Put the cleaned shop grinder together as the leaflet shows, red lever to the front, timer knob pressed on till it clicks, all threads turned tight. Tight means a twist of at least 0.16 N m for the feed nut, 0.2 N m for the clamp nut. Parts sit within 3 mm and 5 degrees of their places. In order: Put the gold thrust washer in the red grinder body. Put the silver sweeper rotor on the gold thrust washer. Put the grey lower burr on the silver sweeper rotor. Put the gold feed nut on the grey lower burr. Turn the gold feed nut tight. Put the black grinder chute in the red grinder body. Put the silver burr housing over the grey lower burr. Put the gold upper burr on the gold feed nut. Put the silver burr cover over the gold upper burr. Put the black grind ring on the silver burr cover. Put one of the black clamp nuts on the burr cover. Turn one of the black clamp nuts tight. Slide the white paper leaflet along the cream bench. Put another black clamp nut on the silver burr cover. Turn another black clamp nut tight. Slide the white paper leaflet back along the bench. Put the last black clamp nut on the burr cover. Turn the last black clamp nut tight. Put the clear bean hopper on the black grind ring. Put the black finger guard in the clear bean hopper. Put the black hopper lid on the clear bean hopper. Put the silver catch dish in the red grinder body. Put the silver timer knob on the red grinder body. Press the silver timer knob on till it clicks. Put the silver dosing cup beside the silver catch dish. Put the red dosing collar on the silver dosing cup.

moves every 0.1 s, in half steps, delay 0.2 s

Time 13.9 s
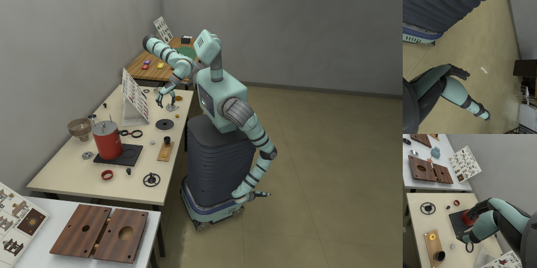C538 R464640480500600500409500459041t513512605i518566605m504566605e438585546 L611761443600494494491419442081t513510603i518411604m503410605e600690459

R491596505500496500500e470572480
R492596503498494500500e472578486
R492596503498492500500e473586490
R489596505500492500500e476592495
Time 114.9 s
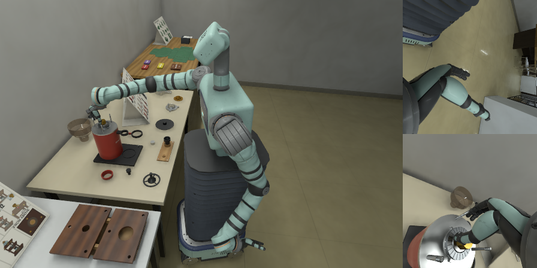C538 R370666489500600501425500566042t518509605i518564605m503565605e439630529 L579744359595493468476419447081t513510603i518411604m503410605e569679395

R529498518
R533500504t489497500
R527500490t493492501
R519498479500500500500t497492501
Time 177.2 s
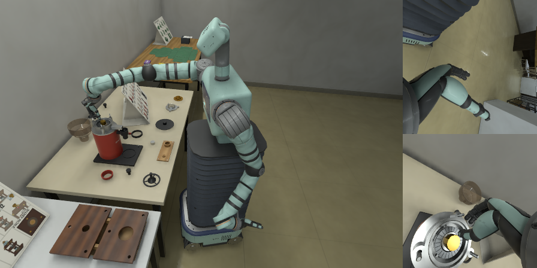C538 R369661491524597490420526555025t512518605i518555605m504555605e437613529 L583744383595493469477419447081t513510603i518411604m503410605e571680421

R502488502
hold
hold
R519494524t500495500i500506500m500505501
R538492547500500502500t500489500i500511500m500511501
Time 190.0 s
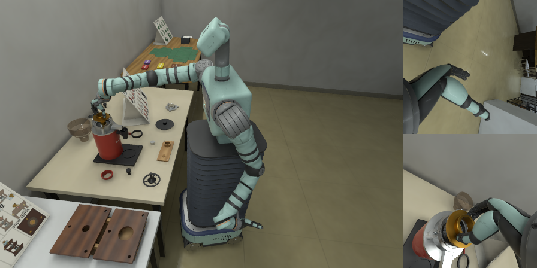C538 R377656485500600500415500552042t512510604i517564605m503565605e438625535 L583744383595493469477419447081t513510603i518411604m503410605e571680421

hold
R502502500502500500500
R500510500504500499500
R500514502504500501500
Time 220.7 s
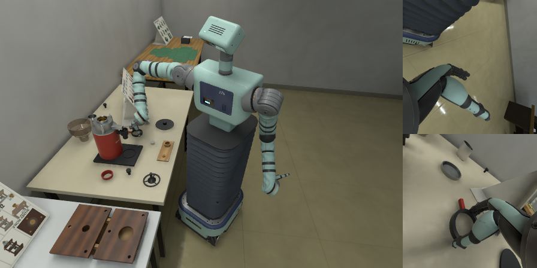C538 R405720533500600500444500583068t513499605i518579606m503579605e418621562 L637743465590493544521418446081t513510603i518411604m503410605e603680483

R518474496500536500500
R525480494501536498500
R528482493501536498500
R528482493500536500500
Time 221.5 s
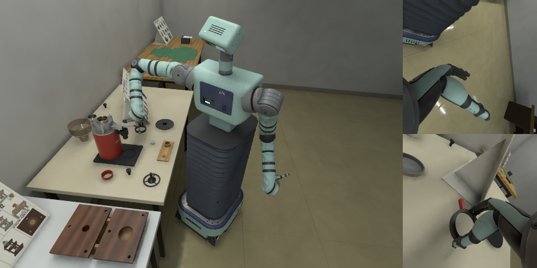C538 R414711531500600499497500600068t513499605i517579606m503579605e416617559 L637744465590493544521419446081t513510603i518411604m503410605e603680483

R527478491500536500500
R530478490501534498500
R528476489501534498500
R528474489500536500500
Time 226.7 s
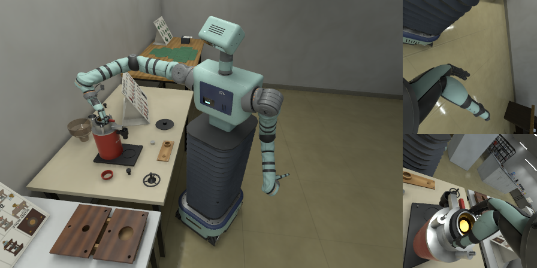C538 R378663486501600500562500421068t513499605i518579606m503579605e413610552 L637743465590493544521419446081t513510603i518411604m503410605e603680483

Rt500503500i500498500m500499500
Rt500499500i500501500m500501500
Rt500499500i500501500m500501500
Rt500498500i500502500m500502500
Rt500498500i500502500m500503500
Rt500496500i500503500m500505500
Rt500498500i500502500m500505500
Rm500505500
Ri500499500
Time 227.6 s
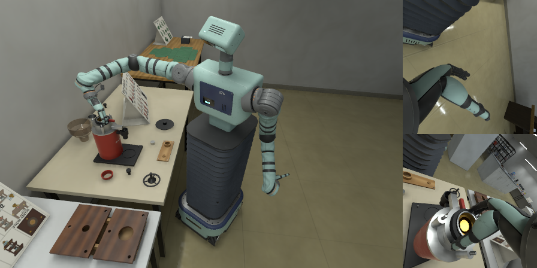C538 R378663486501600500562500421078t513493604i518584606m503584605e413610552 L637743465590493544521418446081t513510603i518411604m503410605e603680483

R504492498
R504468498m500500501
R508446496500504500500t500499500i500501500m500501500
R523444480500518500500i500502500m501500501
R538452463500530500500t500499500i500502500m501500500
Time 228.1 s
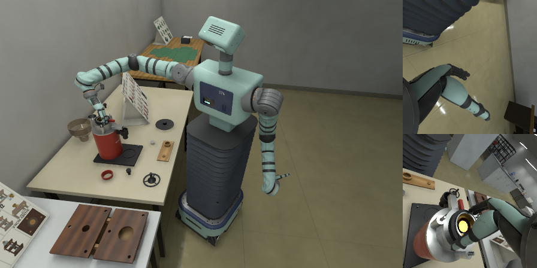C538 R379659486501600501561500421079t513494605i518583606m503587605e413607553 L637743465590493544521418446081t513510603i518411604m503410605e603680483

R547468461500534500500t500499500
R552482461498536499500i500501500
R554492465498536499500
R555500471498536499500i500501500
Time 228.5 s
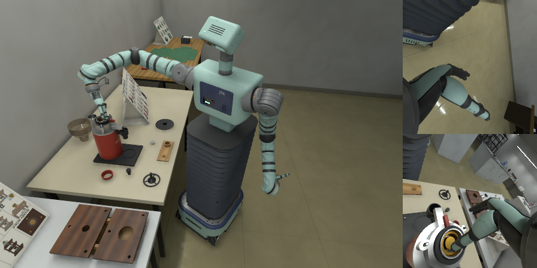C538 R387651479500600501542501409081t513493604i518585605m504587605e416599557 L637743465590493544521419446081t513510603i518411604m503410605e603680483

R552508474497536500500
R551514476499536502500
R548516476500536500500
R545518477498536499500
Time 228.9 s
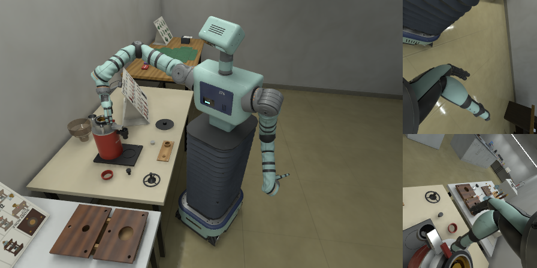C538 R398652473500600501515501401081t513492604i518586605m504587605e420593560 L637744465590493544521419446081t513510603i518411604m503410605e603680483

R541522476498536499500
R539522475500536500500
R535524474500536500500
R528526473500536500500
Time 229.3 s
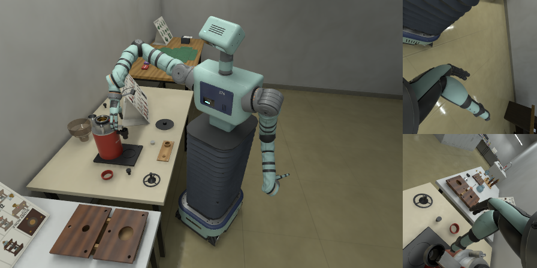C538 R408658467501600501487501401081t513492604i518586605m504587605e418595559 L637744465590493544521419446081t513510603i518411604m503410605e603680483

R522528474499536502500
R519530474499536502500
R515532476500538500500
R511532478500538500500
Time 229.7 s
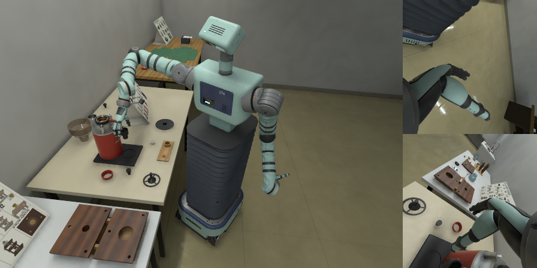C538 R413664462501600500461501408081t513492604i518586605m504587605e414607554 L637744465590493544521419446081t513510603i518411604m503410605e603680483

R509534482499536502500
R508534483499536502500
R504534485500536500500
R502536487500536500500
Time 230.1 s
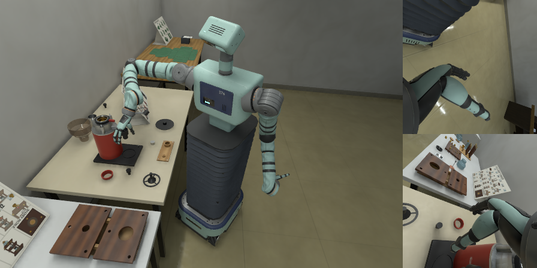C538 R415673457501600500436500423081t513492604i518586605m504587605e411620545 L637744465590493544521419446081t513510603i518411604m503410605e603680483

R502534487500536500500
R504534488502536501500
R502534491502536501500
R500532490500536500500
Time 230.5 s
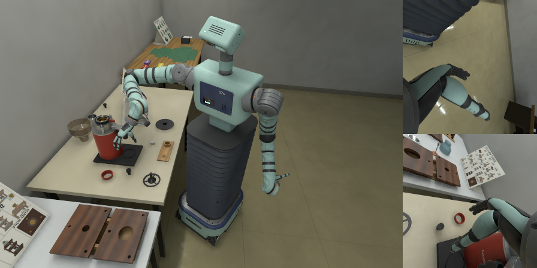C538 R415681454501600499417500444081t513492604i518586605m504587605e410631536 L637744465590493544521419446081t513510603i518411604m503410605e603680483

R500532490500536500500
R499532492500536503500
R499530492500536503500
R499528492500536500500
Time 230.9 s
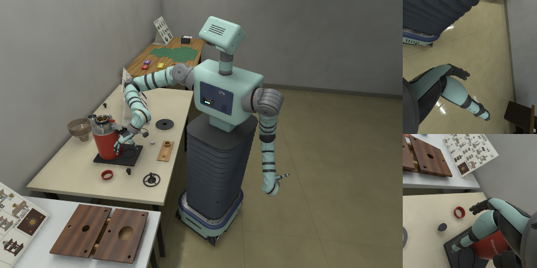C538 R415689451501600500405501469081t513492604i518586605m504587605e412640528 L637744465590493544521419446081t513510603i518411604m503410605e603680483

R498528493500536500500e509524464
R498528496502534501500
R500522497502528501500
R500512497499520502500
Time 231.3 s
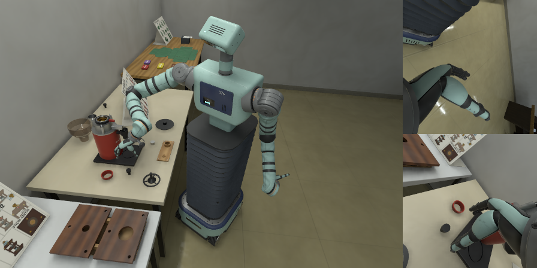C538 R414696449500600500400500497081t513492604i518586605m504587605e415646520 L637744465590493544521419446081t513510603i518411604m503410605e602680483

R501504498499510502500
R502500501500504500500
R502498501
hold
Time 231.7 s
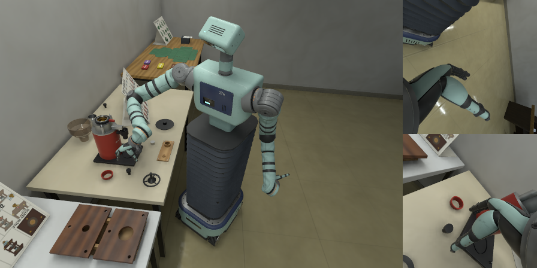C538 R414699449500600500400500509081t513492604i518586605m504587605e416648517 L637744465590493544521419446081t513510603i518411604m503410605e602680483

R500498500t500504500i500498500m500497500
R490512500500506500500t500509500i500492500m500492500
R482526497500512500500t500513500i500488500m500488500
R482530487500520500500t500512500i500489500m500488500
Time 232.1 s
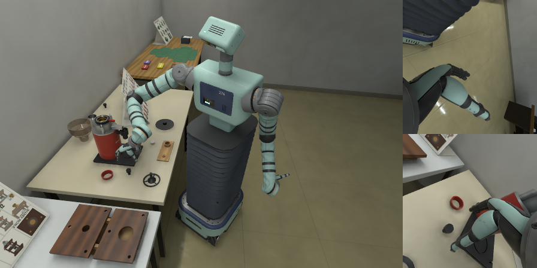C538 R413701449500600500401500512075t513496605i518583606m504584605e416649517 L637744465590493544521419446081t513510603i518411604m503410605e602680483

R490530480500524500500t500512500i500489500m500488500
R509516492499522502500t500507500i500489500m500488500e521528478
R524502511499518502500t500506500i500496500m500495500e551572509
R517510518499510502500t500505500i500495500m500495500e552572517
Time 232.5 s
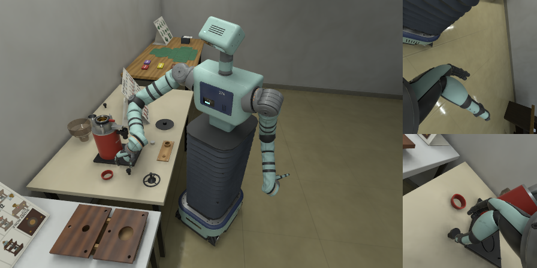C538 R411707446500600500404500528046t513510605i518569606m504569605e420654512 L637744464590493544521419446081t513510603i518411604m503410605e602680483

R503524512t500509499i500495499m500498499
R500518503t500501500i500498500m500498500
Rt500505499i500495499m500497499
R502498501500500500500t500498500i500501500m500499500
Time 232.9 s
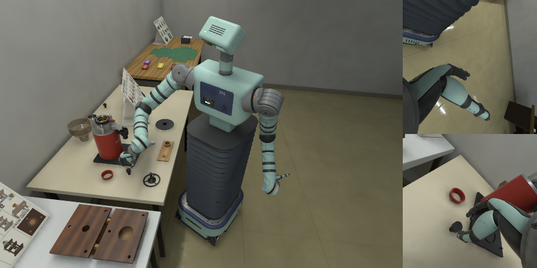C538 R413711448500600500405500532034t513517604i518563605m504564605e427663514 L637744465590493544521419446081t513510603i518411604m503410605e603680483

hold
R502498501
R501510498
R501524496
R501528496
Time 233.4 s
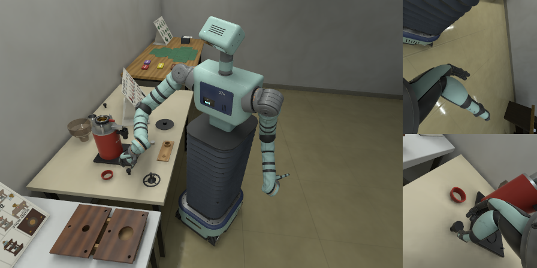C538 R413712448500600500405500532036t513515604i518564605m504563605e427663514 L637744465590493544521419446081t513510603i518411604m503410605e602680483

R501524498
R502512501500500500500
hold
hold
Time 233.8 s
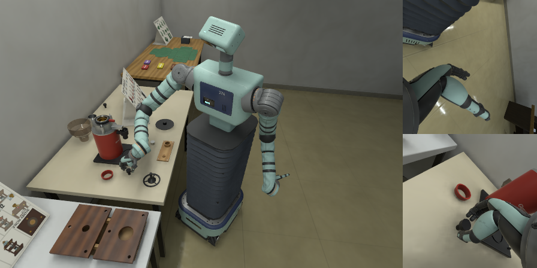C538 R413718447500600500405500532036t513515604i518564605m504563605e428664513 L637744465590493544521419446081t513510603i518411604m503410605e602680483

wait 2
Rt500504500i500496500m500496500
hold
Rt500504500i500496500m500496500
Rt500503500i500496500m500496500
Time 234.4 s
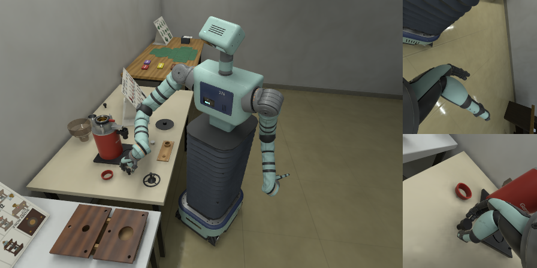C538 R413718447500600500405500532031t513518604i518561605m504561605e428664513 L637744465590493544521419446081t513510603i518411604m503410605e602680483

Rt500503500i500496500m500496500
Rt500503500i500496500m500496500
Rt500503500i500496500m500496500
Rt500501500i500496500m500496500
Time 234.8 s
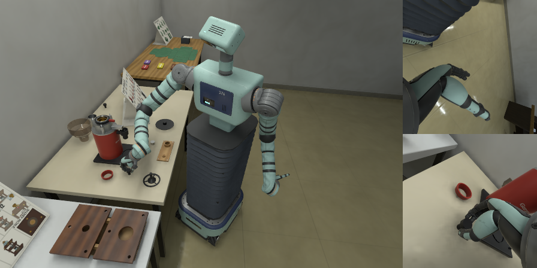C538 R413718447500600500405500532023t513521604i518557605m504556605e428664513 L637744465590493544521419446081t513510603i518411604m503410605e602680483

Ri500501500m499500500
Rt500507498i500497499m500499499
Rt501514497i500494498m500498499
Rt501516496i499490497m500496498
Rm500495498
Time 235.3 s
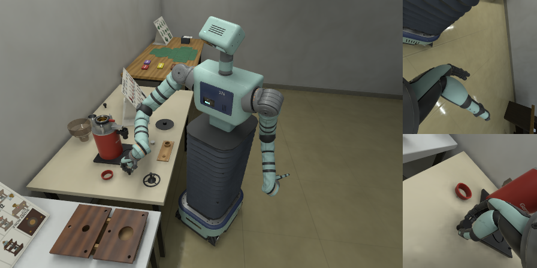C538 R413718447500600500405500532021t513522604i518556605m503555605e428664513 L637744465590493544521419446081t513510603i518411604m503410605e602680483

Rt501514496i499489497m500493498e506506502
R500482500e514514505
R499456502500498500500e520520507
R487432508500490500500e507510518
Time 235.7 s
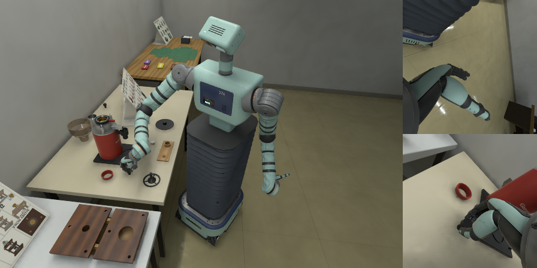C538 R413718447500600500405500532019t513523604i517555605m503555605e430666513 L637744465590493544521419446081t513510603i518411604m503410605e603680483

R468416513500478500500e477480528
R454408515500470503500e455456536
R448406519499468502500e450444540
R447406520500468500500
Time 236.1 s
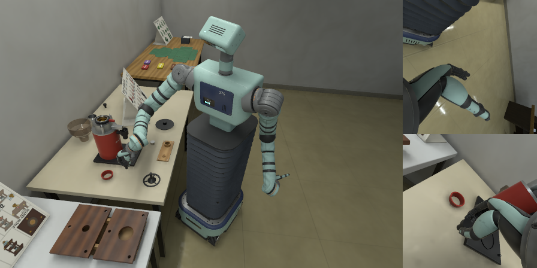C538 R408702448500600500402500521019t513523604i517555605m503554605e426662519 L637744465590493544521419446081t513510603i518411604m503410605e603680483

R447406520500466500500
R446408522500468500500
R445410526500468500500
R441412531500468500500
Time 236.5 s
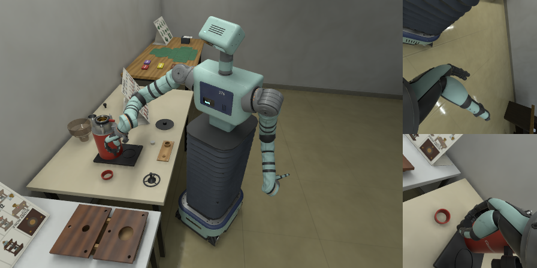C538 R396682452500600500400500495019t513523604i517555605m503554605e416649529 L637744465590493544521419446081t513510603i518411604m503410605e603680483

R441416535500468500500
R442422544500470500500
R443426555500470500500
R448432566500470500500
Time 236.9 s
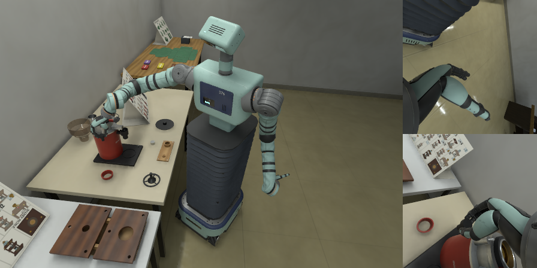C538 R382664460500600500404500471019t513523604i517555605m503554605e413636541 L637744465590493544521419446081t513510603i518411604m503410605e603680483

R455436573499470502500e513464562
R460446580500470503500t500515496e520480560
R459466587502472501500e525496556
R467494573502478501500e524516541
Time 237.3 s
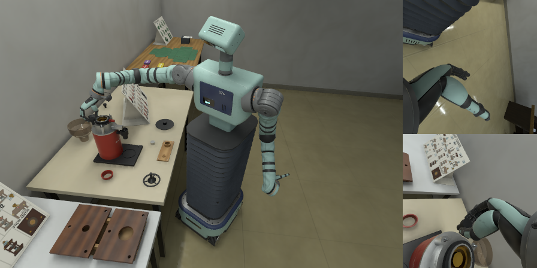C538 R371649475500600499414500449019t513523604i517555605m503554605e416628555 L637744465590493544521419446081t513510603i518411604m503410605e603680483

R484526541502488501500
R495532514
R500516500
R504502498
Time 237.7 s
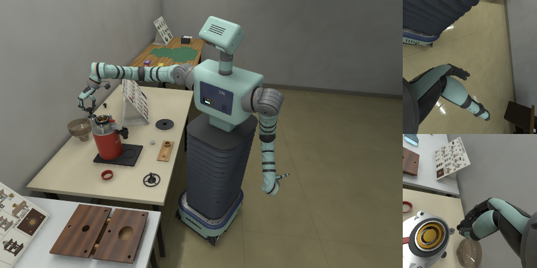C538 R365651487500600499422499438019t513523604i517555605m503554605e420633561 L637743465590493544521418446081t513510603i518411604m503410605e603680483

hold
hold
hold
R502506497
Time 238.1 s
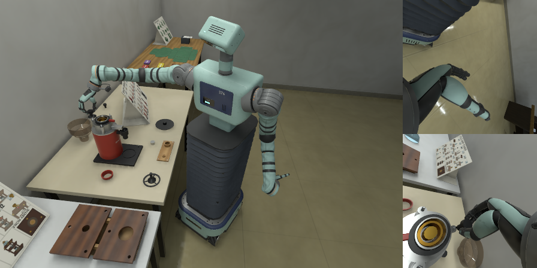C538 R365652487500600500421500438019t513523604i517555605m503554605e420633561 L637744465590493544521419446081t513510603i518411604m503410605e603680483

R505514494
R505516496
R504518498
R503512500
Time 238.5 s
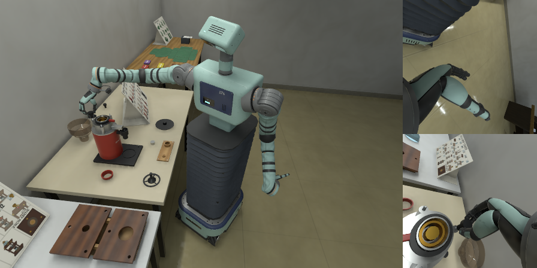C538 R365655487500600500421500438019t513523604i517555605m503554605e420635561 L637743465590493544521419446081t513510603i518411604m503410605e603680483

hold
hold
R503500500501544498500
R503500500501590498500e480466483
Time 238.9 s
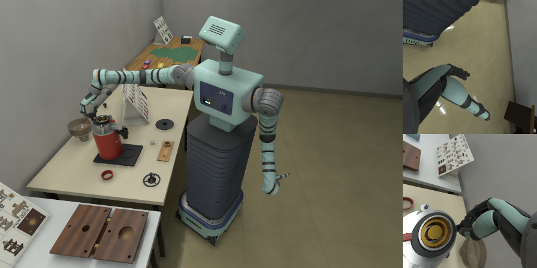C538 R365657487500600500421500438019t512523604i517555605m503554605e421636561 L637744465590493544521419446081t513510603i518411604m503410605e603680483

R503500500500604500500
R503500500500606500500
R504500501500606500500
R504500501501598498500
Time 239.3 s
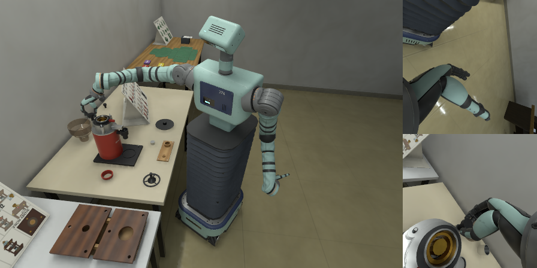C538 R365657487501600500400501508019t511524604i518555605m503555605e415627553 L637744465590493544521419446081t513510603i518411604m503410605e603680483

R504498501502560501500
R504498501502520501500
hold
hold
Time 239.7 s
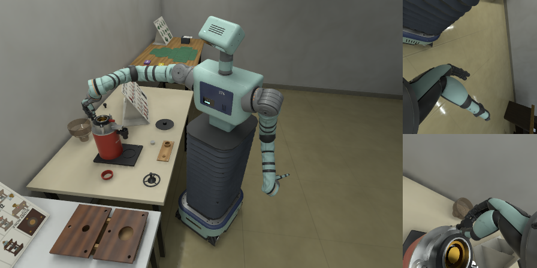C538 R365657487500600500415500552019t512524604i518555605m503555605e411623544 L637744465590493544521419446081t513510603i518411604m503410605e603680483

Rt501510497i500492498m501495498
Rt500503499i500497499m500498499
Rt500499500i500501500m500501500
Rt500499500m500501500
Rt500498500i499502500m500502500
Rt500498500i500502500m500502500
Rt500494500i500505500m500506500
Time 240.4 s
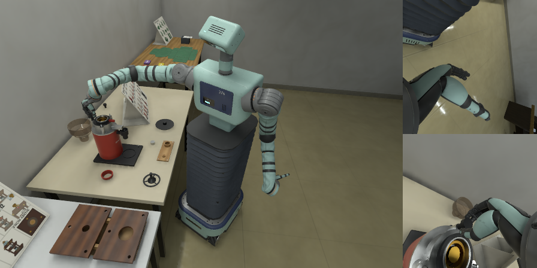C538 R365657487500600500415500552023t512522604i518558605m503557605e411623544 L637744465590493544521419446081t513510603i518411604m503410605e603680483

Rt500494500i500507500m500506500
R503496500t501495500i500504500
hold
R499496502
